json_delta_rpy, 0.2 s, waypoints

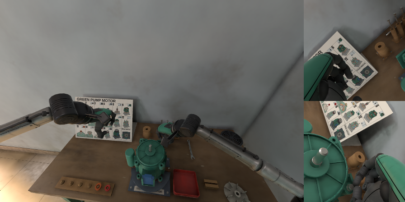R 444 -10 210, 0 -1 -100, 71 70 -1, 0, tips 15 42 102, 19 57 108, 6 44 70, -10 41 63, -22 41 57. L 402 230 317, 0 -1 -100, -99 15 -1, 21, tips 17 -22 106, 17 -72 107, 7 -43 74, -10 -40 66, -21 -39 60. Base. Camera 100 9 692, 82 9 -57, 11 -99 0

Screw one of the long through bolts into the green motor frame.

{"right": {"position": {"x": -6.1, "y": 2.6, "z": -1.1}, "rotation": {"roll": 0.1, "pitch": 0.1, "yaw": 0.3}, "grip": 0.06, "thumb": {"thumb_x": 5.0, "thumb_y": -9.0, "thumb_z": 3.0}, "index": {"index_x": -0.6, "index_y": 5.7, "index_z": 0.1}, "middle": {"middle_x": 0.0, "middle_y": 0.0, "middle_z": -0.7}, "little": {"little_x": 0.2, "little_y": 0.0, "little_z": 0.1}}, "left": {"position": {"x": -1.8, "y": 0.6, "z": 0.6}, "rotation": {"roll": 0.0, "pitch": -0.1, "yaw": 0.0}, "index": {"index_x": 0.0, "index_y": 0.0, "index_z": -0.1}, "middle": {"middle_x": 0.0, "middle_y": -0.9, "middle_z": -0.5}, "ring": {"ring_x": 0.0, "ring_y": 0.3, "ring_z": -0.7}, "little": {"little_x": 0.6, "little_y": -0.1, "little_z": -0.6}}, "base": {"forward": -0.1, "left": 0.2, "turn_left": 0.0}}
